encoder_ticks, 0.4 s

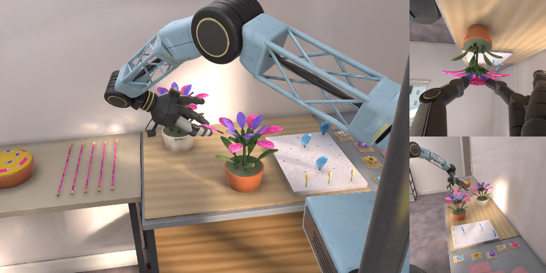R joints -50 64 -7 63 -34 95 50, 670 394 244, 6 -84 -54, 100 8 0, 33, tips 0 -30 175, 30 118 162, 0 27 178, -30 118 163. Torso joints 597. Camera -433 467 864, 86 -6 -51, -9 -100 -3
1476,2779,1964,2765,1664,3131,2620,33,0,-30,175,30,118,162,0,27,178,-30,118,163,597

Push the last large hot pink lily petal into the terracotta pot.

1475,2784,1960,2782,1662,3115,2635,30,0,-28,175,30,119,162,0,25,177,-30,118,162,597
